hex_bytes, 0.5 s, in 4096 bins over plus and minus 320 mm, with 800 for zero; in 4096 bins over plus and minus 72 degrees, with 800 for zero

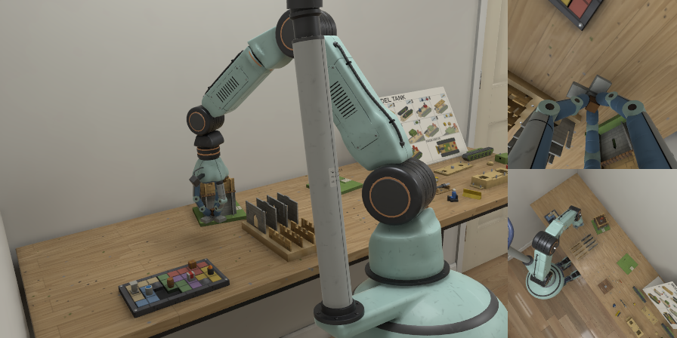R -134 502 1190, 0 100 1, -64 -1 77, 13, tips 0 -14 147, 13 7 148, -12 7 148. Base. Camera 607, -2 31 95, 100 5 0

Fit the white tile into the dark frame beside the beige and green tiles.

89C7A67DD8067F9629FFE800800800800800800800800800800800800
